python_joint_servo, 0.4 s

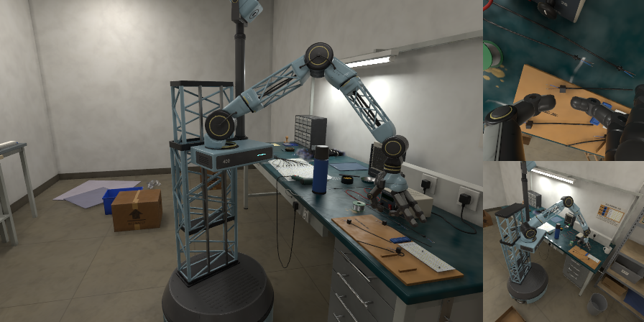R joints -47 53 -21 93 -153 -40 -162, 668 392 66, 0 0 -100, 99 -10 0, 24, tips 0 -25 158, 30 124 157, 0 22 160, -30 122 159. Torso joints 512. Base. Camera 1114 -715 548, -76 60 -25, 62 78 0
arm.servo_j([-0.827, 0.919, -0.371, 1.619, -2.668, -0.692, -2.821])
arm.gripper.move(0.024)
arm.move_thumb(0.000, -0.025, 0.158)
arm.move_index(0.030, 0.124, 0.157)
arm.move_middle(0.000, 0.022, 0.160)
arm.move_ring(-0.030, 0.122, 0.159)
torso.move(0.512)
base.move(0.000, 0.000, 0.000)

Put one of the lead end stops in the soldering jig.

arm.servo_j([-0.813, 0.972, -0.351, 1.605, -2.649, -0.651, -2.825])
arm.move_index(0.030, 0.124, 0.158)
arm.move_ring(-0.030, 0.126, 0.156)
